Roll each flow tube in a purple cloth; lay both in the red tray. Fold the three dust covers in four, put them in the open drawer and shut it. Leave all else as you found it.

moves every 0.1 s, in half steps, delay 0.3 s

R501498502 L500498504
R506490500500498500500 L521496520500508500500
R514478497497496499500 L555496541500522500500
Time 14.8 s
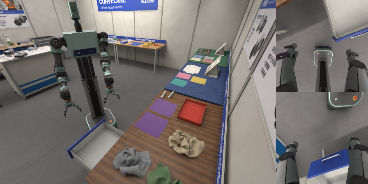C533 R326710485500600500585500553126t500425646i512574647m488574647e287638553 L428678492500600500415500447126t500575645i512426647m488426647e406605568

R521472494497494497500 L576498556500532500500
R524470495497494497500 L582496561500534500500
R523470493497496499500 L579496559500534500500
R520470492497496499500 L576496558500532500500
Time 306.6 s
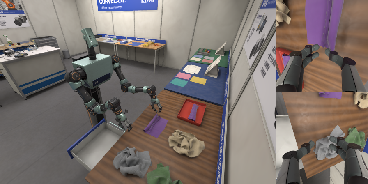C533 R470688410534592478577460450040t500471646i512528647m488528646e395678462 L541705481530593476422538549014t500516645i512485647m488485646e461670540

L494500534 B511487500
L493498533 B511487500
L494498534 B511487500
L495498536 B511487500
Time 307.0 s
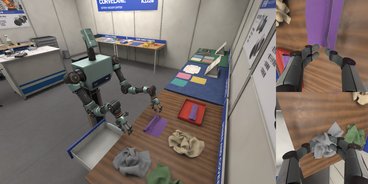C533 R471688403534592478577460450040t500471646i512528647m488528646e396678454 L541706481530593476422538549014t500516645i512485647m488485646e461673538

L494498534 B511487500
L496498534 B511487500
L494498534 B511487500
L495498532 B511487500
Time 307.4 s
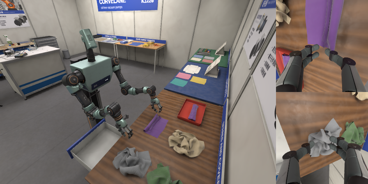C533 R472688396534592478577460450040t500471646i512528647m488528646e397678447 L541706481530593477422538549014t500516645i512485647m488485646e461676536

L494498534 B511487500
L494498534 B511487500
L495498532 B510488500
L495498532 B510488500
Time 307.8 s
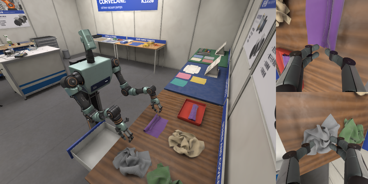C533 R473688388534592478577460450040t500471646i512528647m488528646e398678439 L541706481530593477422538550014t500516645i512485647m488485646e461678535

L495498532 B510488500
L494498528 B510489500
L495498530 B510489500
L496500529 B509489500
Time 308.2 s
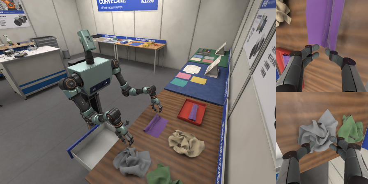C533 R474688381534592478577460450040t500471646i512528647m488528646e399678432 L541705480530593476422538549014t500516645i512485647m488485646e462680535

L496498527 B508489500
L496496527 B508490500
L492498524 B508491500
L496498523 B508491500
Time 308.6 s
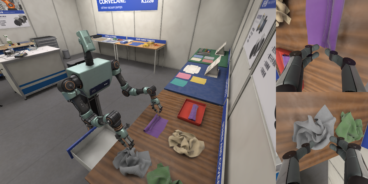C533 R475688375534592478577460450040t500471646i512528647m488528646e400678426 L542706480530593477422538550014t500516645i512485647m488485646e463680536

L497498525 B508491500
L495498521 B507492500
L496498519 B506492500
L496498519 B506493500
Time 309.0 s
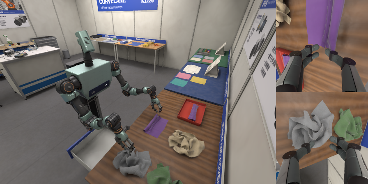C533 R475688369534592478577460450040t500471646i512528647m488528646e400678420 L542705480530593477422538549014t500516645i512485647m488485646e464680537

L496498519 B506494500
L496498517 B505494500
L497498514 B504494500
L496498512 B504495500
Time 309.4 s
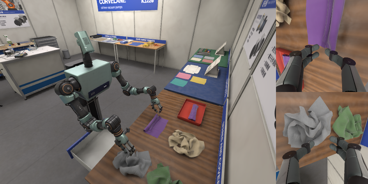C533 R475688365534591478577460450040t500471646i512528647m488528646e401678416 L542705480530593477422538550014t500516645i512485647m488485646e465680538

L495498510 B504496500
L497498510 B503497500
L499498509 B502497500
L498498507 B502497500
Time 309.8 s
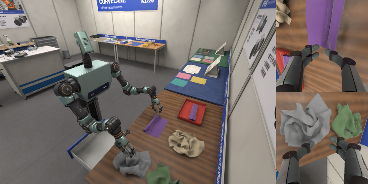C533 R476688362534592478577460450040t500471646i512528647m488528646e401678412 L541706480530593477422538549014t500516645i512485647m488485646e465679540

hold
L496496501 B501499500
hold
L499498503
